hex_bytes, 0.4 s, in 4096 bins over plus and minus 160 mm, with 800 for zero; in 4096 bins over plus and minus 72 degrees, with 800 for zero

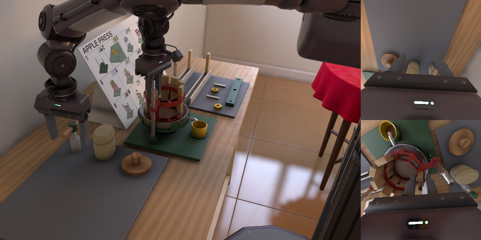R -56 498 908, 1 100 0, -58 0 -82, 24. L -251 511 683, 0 100 0, -97 0 24, 74. Base. Camera 663, 3 55 84, 100 -5 0

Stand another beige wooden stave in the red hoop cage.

7E67E46D48017FE813C7C80080080080080080054B800800800
